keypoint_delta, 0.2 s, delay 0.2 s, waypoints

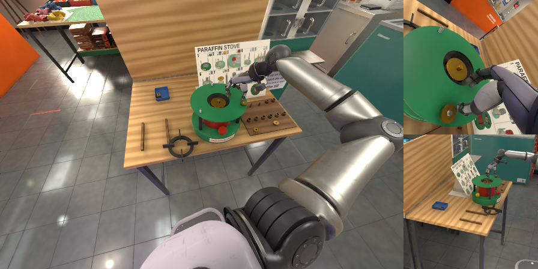R 140 378 462, 0 100 0, -83 0 56, 43, tips 9 9 104, 20 65 105, 5 65 106, -8 34 55. Base. Head -22 55. Camera 562, 0 82 57, 100 0 0

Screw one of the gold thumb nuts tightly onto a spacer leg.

R507492493508500503490500497t500494500i500500500m500500500r500500499 B500500500 E500500
